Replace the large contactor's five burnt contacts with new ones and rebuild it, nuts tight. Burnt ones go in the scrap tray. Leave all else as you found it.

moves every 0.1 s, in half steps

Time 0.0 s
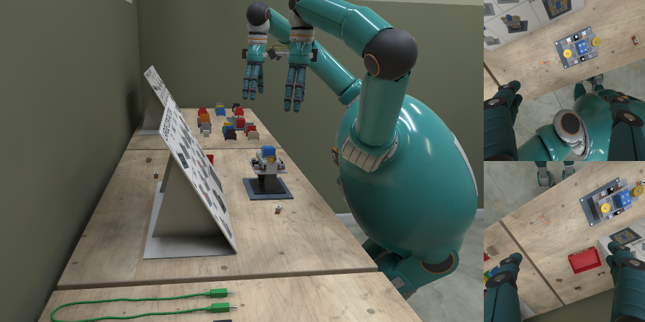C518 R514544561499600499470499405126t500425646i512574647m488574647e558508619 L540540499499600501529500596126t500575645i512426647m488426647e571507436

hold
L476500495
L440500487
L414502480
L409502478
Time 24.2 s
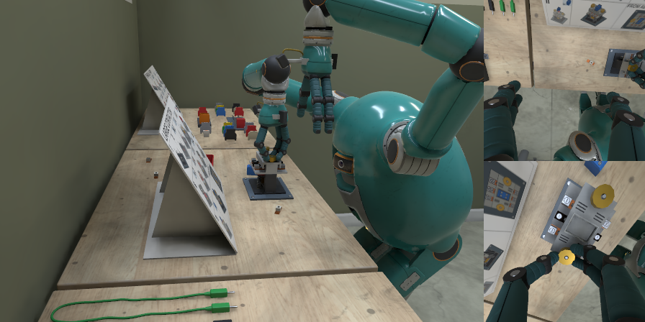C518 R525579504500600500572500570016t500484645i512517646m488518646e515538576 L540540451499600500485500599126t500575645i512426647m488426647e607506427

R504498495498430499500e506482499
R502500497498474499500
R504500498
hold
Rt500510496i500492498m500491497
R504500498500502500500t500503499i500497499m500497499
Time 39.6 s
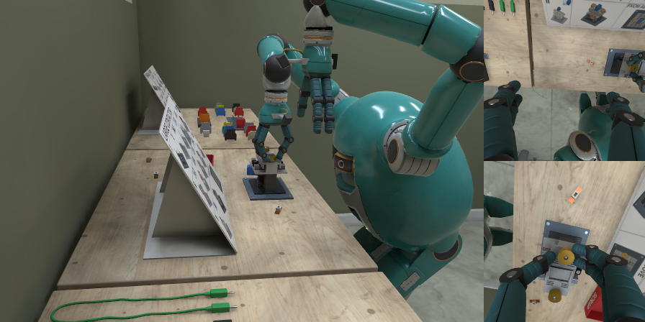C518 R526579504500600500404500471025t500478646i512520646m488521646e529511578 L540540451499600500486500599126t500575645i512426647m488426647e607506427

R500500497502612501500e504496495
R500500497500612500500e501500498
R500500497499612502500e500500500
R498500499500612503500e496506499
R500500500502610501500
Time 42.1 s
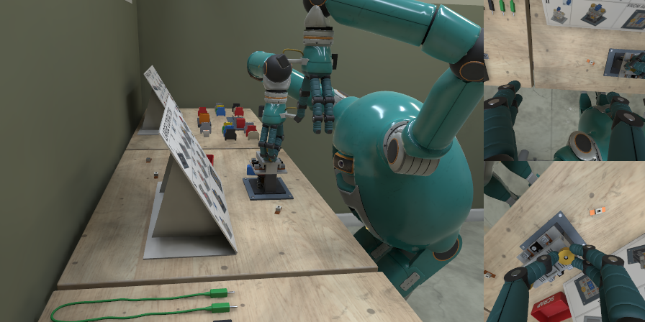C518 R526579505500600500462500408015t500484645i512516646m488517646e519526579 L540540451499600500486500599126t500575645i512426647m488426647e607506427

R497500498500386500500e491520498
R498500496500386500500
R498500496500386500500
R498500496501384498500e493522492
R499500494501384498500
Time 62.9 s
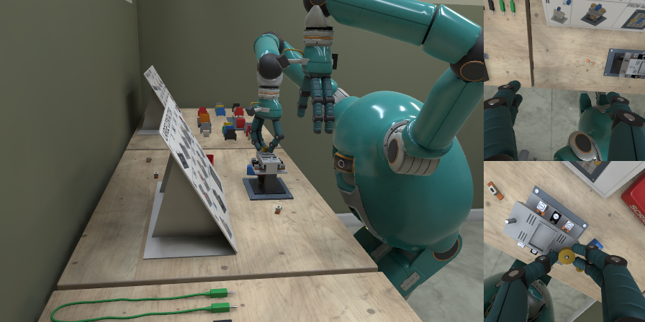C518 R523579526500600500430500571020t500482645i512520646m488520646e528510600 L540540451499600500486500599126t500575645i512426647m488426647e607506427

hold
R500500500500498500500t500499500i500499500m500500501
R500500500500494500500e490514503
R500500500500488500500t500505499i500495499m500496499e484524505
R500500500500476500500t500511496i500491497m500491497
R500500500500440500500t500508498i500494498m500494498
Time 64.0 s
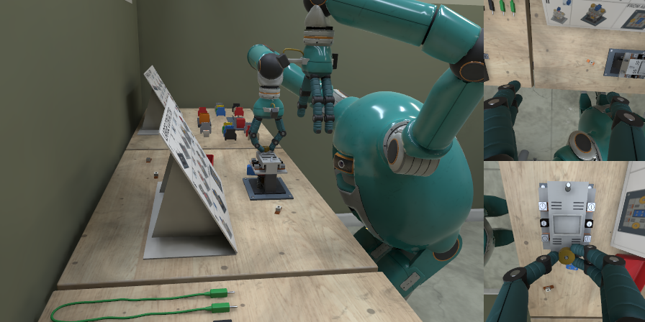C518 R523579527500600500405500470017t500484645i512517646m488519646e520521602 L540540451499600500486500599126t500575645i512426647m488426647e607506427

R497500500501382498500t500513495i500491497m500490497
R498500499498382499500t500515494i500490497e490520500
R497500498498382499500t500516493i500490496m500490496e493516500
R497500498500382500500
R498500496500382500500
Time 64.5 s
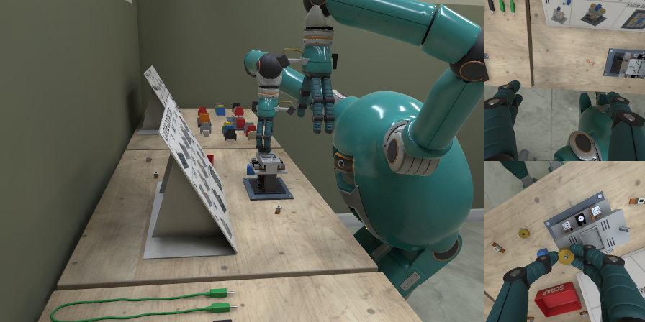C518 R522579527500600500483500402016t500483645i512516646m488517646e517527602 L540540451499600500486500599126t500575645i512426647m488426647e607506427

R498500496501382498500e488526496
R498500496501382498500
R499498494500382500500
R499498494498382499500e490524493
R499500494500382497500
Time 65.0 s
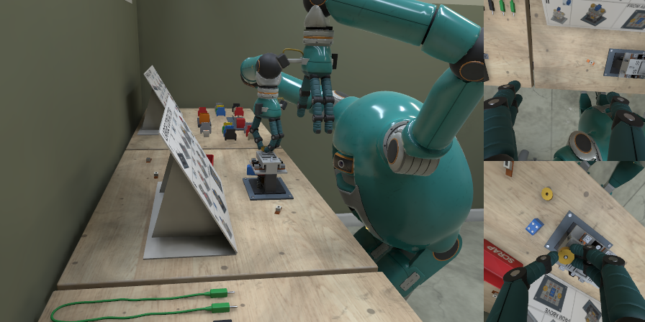C518 R522579527500600500579500439016t500484645i512517646m488517646e514535600 L540540451499600500486500599126t500575645i512426647m488426647e607506427

R500500493501382498500
R502498494500382500500e496512492
R502498494498382499500e503492500
R502498494498382499500e503490502
R504498495501382498500e500500497
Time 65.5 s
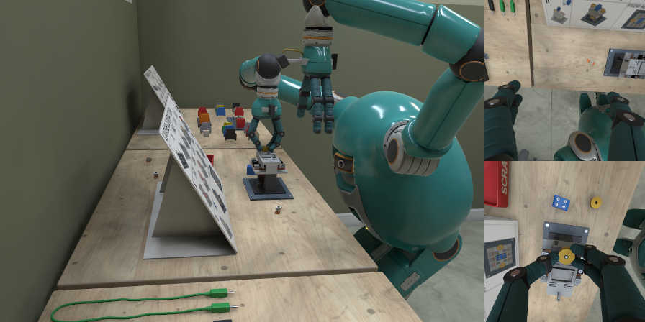C518 R522579527500600500591500542016t500484645i512517646m488518646e513537599 L540540451499600500486500599126t500575645i512426647m488426647e607506427

R504500495501390498500e502492497
R502500497500430500500
hold
hold
hold
Rt500507497i500494498m500495498
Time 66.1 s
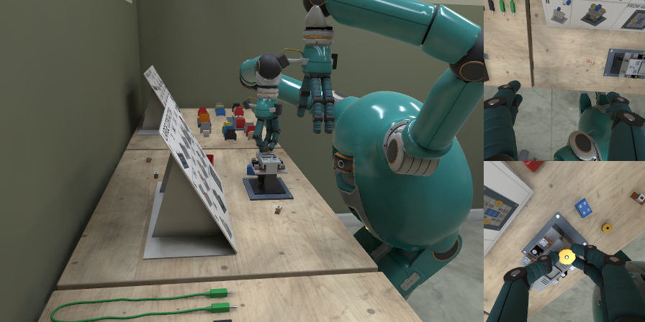C518 R522579526500600500557500582016t500485645i512518646m488518646e513537599 L540540451499600500486500599126t500575645i512426647m488426647e607506427

R501498498500504500500t500499500i500499500m500499500
R501498498500510500500t500498500i500501500m500501500
R501500498500524500500t500498500i500502500m500502500
R500500500500562500500e506482505
R500500500500598500500
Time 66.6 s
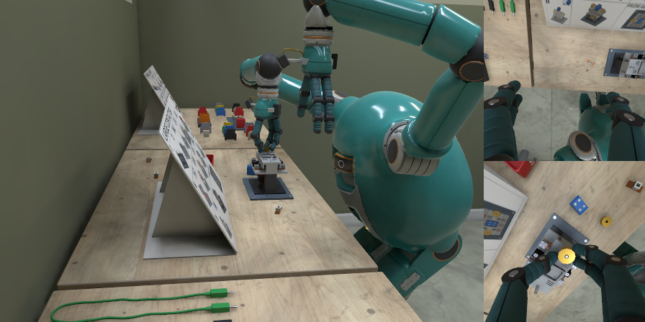C518 R522579526500600500575500567021t500482645i512520646m488520646e514535599 L540540451499600500486500599126t500575645i512426647m488426647e607506427

R502500501500614500500m500499500
R500500503500616500500e512472511
R499500504500618500500
R500500503500618500500i500499500m500499500
R502500501500618500500e515468506
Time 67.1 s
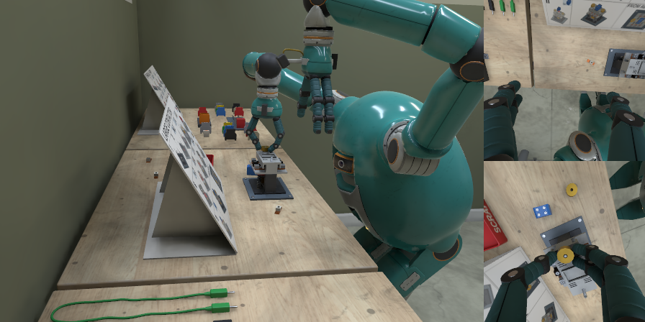C518 R522579527500600500594500466022t500481645i512520646m488519646e516528601 L540540451499600500486500599126t500575645i512426647m488426647e607506427

R502500501502618501500t500502499
R503498502500618503500
R503500502499618502500e515474504
R503500500500618500500t500503499
R503500500500618500500e518468499
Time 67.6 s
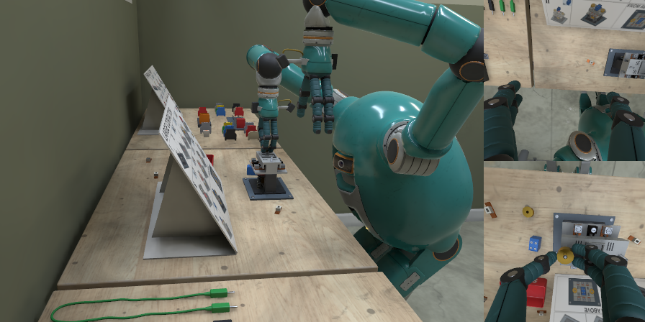C518 R522579527500600500513500401021t500481645i512520646m488519646e521520602 L540540451499600500486500599126t500575645i512426647m488426647e607506427

R504500498499616502500
R504498498499618502500t500503499e521466499
R501500498500618500500
R500500497500618500500t500503500e523468493
R500500497500616500500
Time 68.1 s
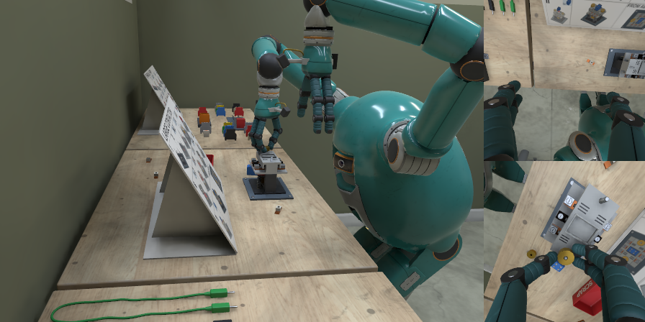C518 R523579527500600500418500443020t500482645i512520646m488520646e526512601 L540540451499600500486500599126t500575645i512426647m488426647e607506427

R501498498502612501500e511486496
R500500497502612501500t500503499e497504498
R500500497500612500500
R498500499499612502500e500500500
R498500499500610503500m500498499e496506499
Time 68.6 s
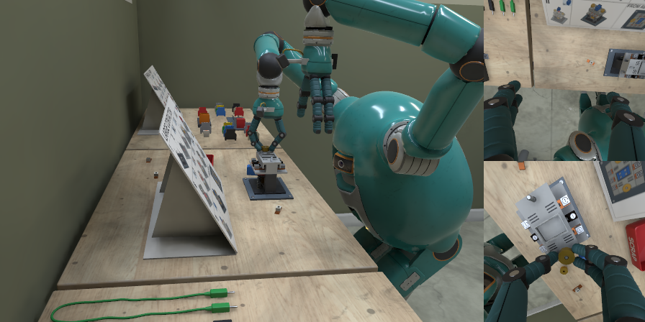C518 R523579526500600500409500542020t500483645i512520646m488520646e528510600 L540540451499600500486500599126t500575645i512426647m488426647e607506427

R498500499502580501500e493510500
R500500500500536500500m500497499
R500500500t500501499
hold
Rt500499500i500499500m500500501
Rt500498501i500496500m500501500
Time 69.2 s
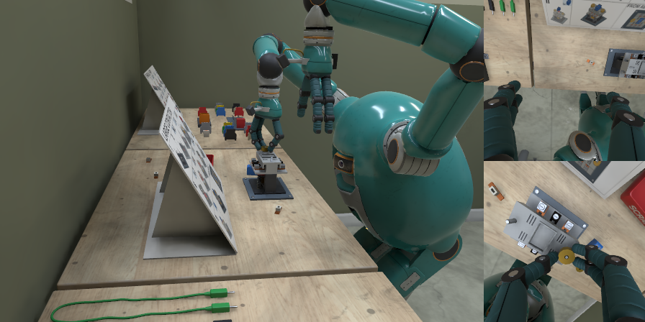C518 R523579526500600500430500571020t500483644i512520646m488520646e527511601 L540540451499600500486500599126t500575645i512426647m488426647e607506427

R500500500500496500500t500498501e493510500
R500500500500490500500i500500501m500499500e484520501
R500500500500484500500t500505499i500496499m500495499e484520501
R500500500500452500500t500511496i500492497m500490498
R502502501501412498500t500514494i500489495m500488496
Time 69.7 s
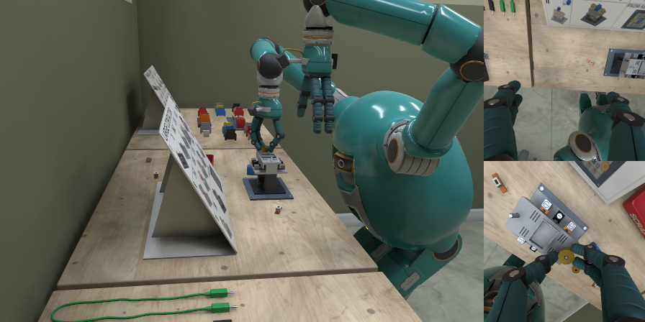C518 R523579526500600500418500557018t500483645i512518647m488518646e524515601 L540540451499600500486500599126t500575645i512426647m488426647e607506427

R502500501501390498500t500511495i500491496m500491497e483528502
R502500501500384500500t500512496i500490497m500490497
R499500502498382499500m500489497
R499500502500382497500t500513495e484528501
R499500502501382498500t500514494i500489496m500489496
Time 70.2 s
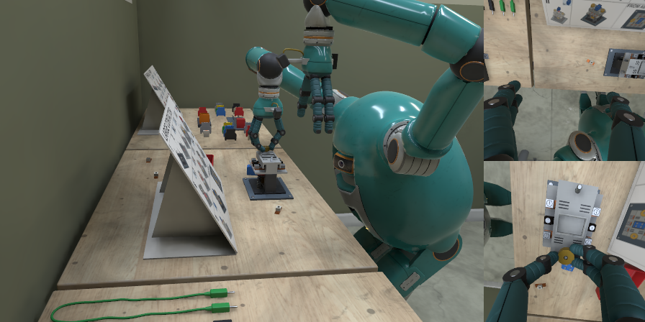C518 R523579527500600500410500456016t500483645i512516646m488517646e519523602 L540540451499600500486500599126t500575645i512426647m488426647e607506427

R498500499500382500500t500515494e491516498
R497500500498382499500
R497500500498382499500i500491497e490522497
R497500498500382500500
R497500498500382500500
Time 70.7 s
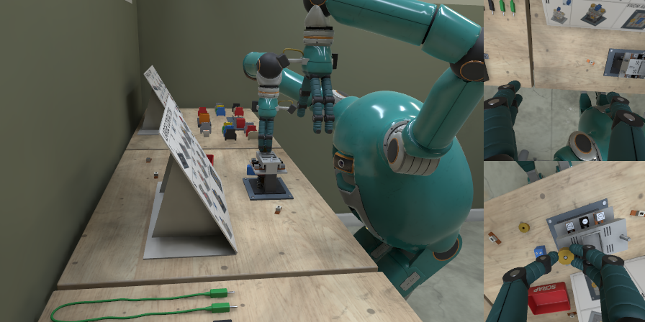C518 R523579527500600500497500400016t500483645i512516646m488517646e516530601 L540540451499600500486500599126t500575645i512426647m488426647e607506427

R497500498500382500500e490524493
R498500496500382500500
R498500496501382498500
R498500493501382498500e490526490
R499500494500382500500e494516491
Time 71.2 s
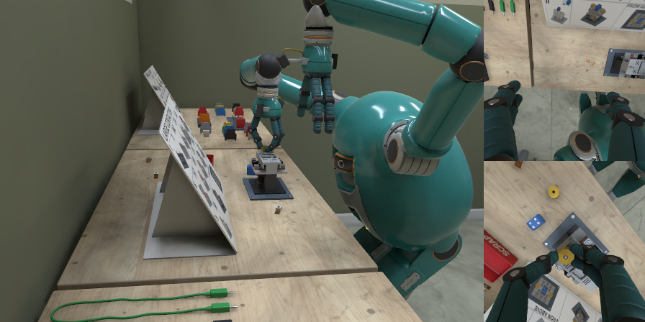C518 R522579527500600500588500452016t500483645i512516646m488517646e513537600 L540540451499600500486500599126t500575645i512426647m488426647e607506427

R499500494498382499500e498506496
R500500493500382497500e502492497
R500500493500382500500
R502500494500382500500e501496498
R502500494498384499500e503492500
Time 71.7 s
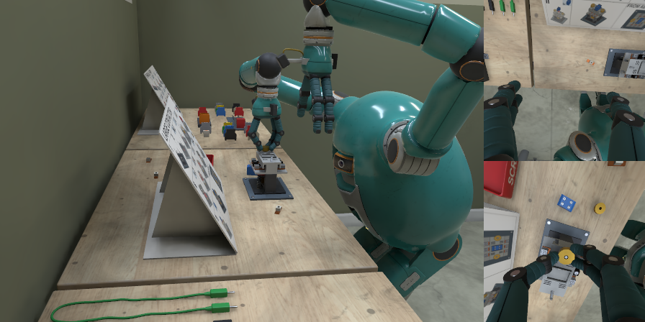C518 R522579527500600500583500555016t500484645i512517646m488517646e513537599 L540540451499600500486500599126t500575645i512426647m488426647e607506427

R504500495498416499500
R502500497500462500500
R502500497
hold
Rt500512495m500489497
Rt500506498i500495499m500495499
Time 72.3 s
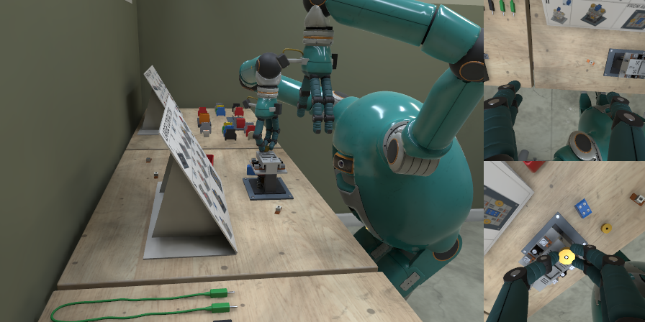C518 R522579526500600500556500583016t500484645i512517646m488518646e513538599 L540540451499600500486500599126t500575645i512426647m488426647e607506427

R502500497500504500500t500499500i500501500m500501500
R502500497500510500500t500498500i500502500m500502500
R501500498500518500500t500497500i500502500m500502500
R501500498500550500500
R500500500500590500500t500499500e507480508
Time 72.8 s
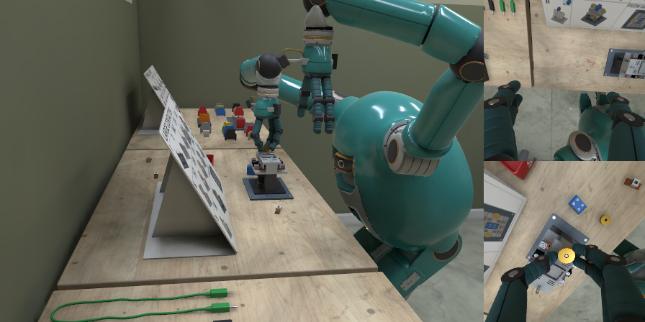C518 R522579526500600500577500564022t500481645i512520647m488520646e513537599 L540540451499600500486500599126t500575645i512426647m488426647e607506427

R499500502499612502500m500499500
R500500503499616502500i500500499e512470511
R500500503500616500500
R500500503500618500500e512472507
R502500501500618500500
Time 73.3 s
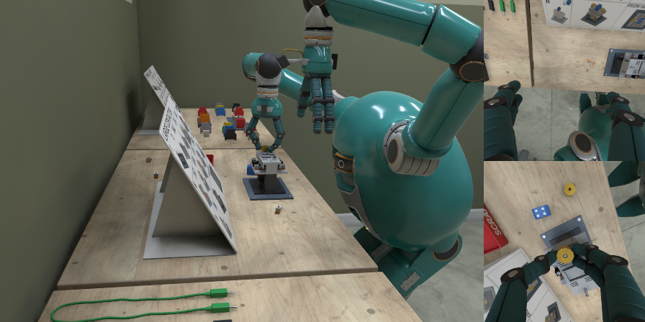C518 R522579527500600500593500462022t500481645i512520646m488519646e516529601 L540541451499600500485500599126t500575645i512426647m488426647e607506427

R502500501500618500500e514470505
R502500501500618500500
R503500502502618501500
R503500502500618500500t500502499e518470503
R503500500499618502500
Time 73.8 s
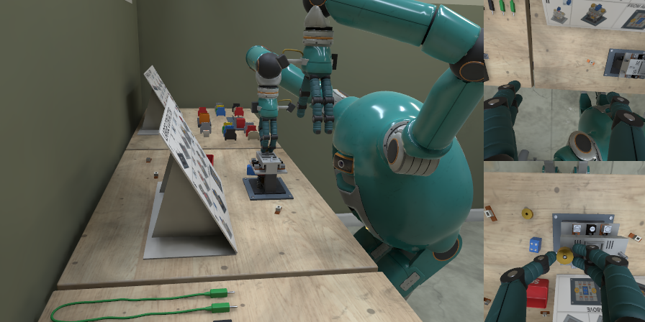C518 R522579527500600500509500400023t500480645i512521646m488519646e520522602 L540541451499600500485500599126t500575645i512426647m488426647e607506427

R503498500499618502500
R503498500500618500500t500502499e520468497
R501500498500618500500
R502500497502618501500e522466494
R501500498502616501500
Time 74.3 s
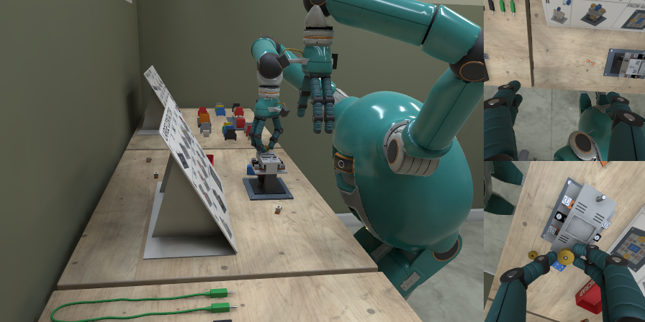C518 R523579527500600500416500446022t500481644i512521646m488520647e525514601 L540540451499600500486500599126t500575645i512426647m488426647e607506427

R501500498500618500500t500502500e522468494
R500500497499616502500m500499499e512484497
R500500497500614503500e498502499
R498502499502612501500t500501500
R498500499500612500500e500500497
